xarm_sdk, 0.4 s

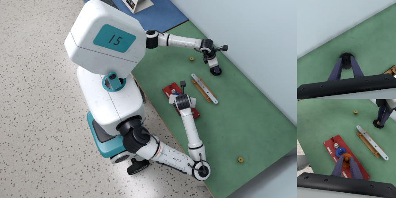R 378 -88 57, 30 37 -88, 78 -63 0, 26. L 690 6 28, 41 -15 -90, -35 -94 0, 32. Base. Camera 55 -450 1056, 14 41 -90, 89 -45 -7
right.set_servo_cartesian([378.2, -88.0, 57.2, -179.9, -28.1, 51.1])
right.set_gripper_position(170)
left.set_servo_cartesian([690.2, 5.6, 27.7, 179.9, -25.8, -20.3])
left.set_gripper_position(215)
base.move(0.0, 0.0, 0.0)

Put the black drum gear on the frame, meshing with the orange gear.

right.set_servo_cartesian([381.7, -90.1, 87.3, -179.7, -27.9, 49.2])
right.set_gripper_position(436)
left.set_servo_cartesian([690.3, 5.7, 27.8, 179.9, -25.7, -20.2])
left.set_gripper_position(0)
